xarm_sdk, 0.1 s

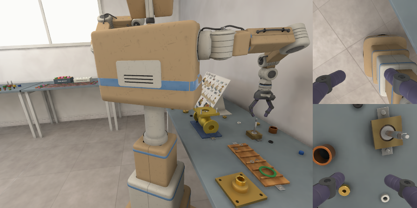R 357 -501 112, -1 1 -100, -32 95 1, 51, tips 0 -34 146, 0 33 146. L 342 223 361, 0 0 -100, 0 -100 0, 50, tips 0 33 146, 0 -33 147. Base. Camera -639 -312 504, 85 39 -34, 40 -91 -5
right.set_servo_cartesian([357.2, -501.5, 111.6, 179.2, -0.6, -161.2])
right.set_gripper_position(343)
right.move_thumb(0.0, -34.4, 146.3)
right.move_index(0.0, 33.1, 146.0)
left.set_servo_cartesian([342.3, 223.2, 360.7, 180.0, 0.1, 0.0])
left.set_gripper_position(335)
left.move_thumb(0.0, 33.4, 146.3)
left.move_index(0.0, -32.9, 146.9)
base.move(0.0, 0.0, 0.0)

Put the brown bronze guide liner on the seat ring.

right.set_servo_cartesian([368.7, -547.2, 94.6, 179.7, -0.3, -168.9])
right.set_gripper_position(342)
right.move_thumb(0.0, -34.3, 145.8)
right.move_index(0.0, 33.5, 146.1)
left.set_servo_cartesian([342.4, 223.2, 360.6, 180.0, 0.1, 0.0])
left.set_gripper_position(333)
left.move_index(0.0, -32.7, 147.1)
base.move(-0.1, -0.1, 0.0)
